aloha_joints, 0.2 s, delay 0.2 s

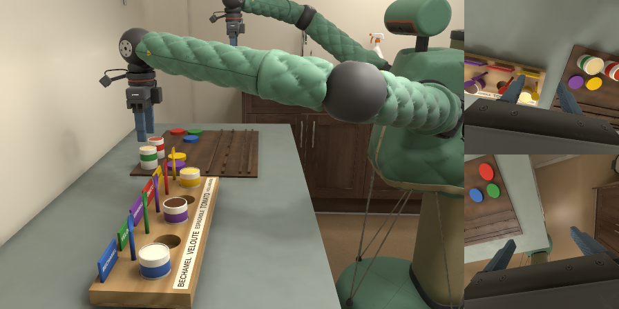R joints 133 46 -109 103 -60 97 -127, 703 -231 294, 0 0 -100, 0 -100 0, 110. L joints 113 51 -103 79 102 -97 27, 881 454 159, 0 0 -100, 0 -100 0, 64. Torso joints 476. Base. Camera 596 1368 429, 7 -94 -34, -100 -7 -1
[1.967, 0.893, -1.794, 1.370, 1.786, -1.699, 0.466, 0.58, 2.317, 0.807, -1.895, 1.790, -1.040, 1.691, -2.209, 1.00, 0.476, 0.000, 0.000, 0.000]

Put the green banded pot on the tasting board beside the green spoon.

[1.915, 0.787, -1.787, 1.369, 1.793, -1.639, 0.567, 0.58, 2.317, 0.808, -1.895, 1.792, -1.040, 1.690, -2.208, 1.00, 0.477, 0.000, 0.000, 0.000]
